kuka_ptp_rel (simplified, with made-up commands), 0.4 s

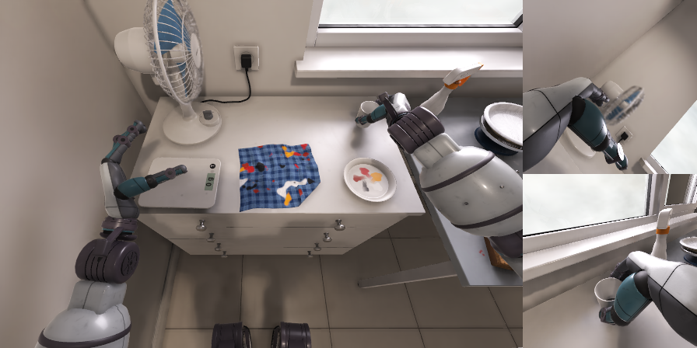R joints 42 50 -21 116 7 -64 102, 764 -362 66, 56 31 -77, 62 -77 14, 53, tips 21 21 153, 30 95 154, 6 93 154. L joints -3 16 8 137 17 0 78, 522 239 183, 74 -67 6, -62 -71 -32, 119, tips 21 13 152, 30 -130 154, 6 -130 154. Torso joints 391. Camera 219 0 575, 52 0 -86, 0 -100 0

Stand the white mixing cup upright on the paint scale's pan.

R: PTP_REL {A1 -4.49, A2 6.81, A3 1.52, A4 10.91, A5 5.63, A6 1.56, A7 -0.78}
R: GRIP(38.2)
L: PTP_REL {A1 -6.38, A2 3.13, A3 4.56, A4 0.77, A5 2.31, A6 4.73, A7 2.48}
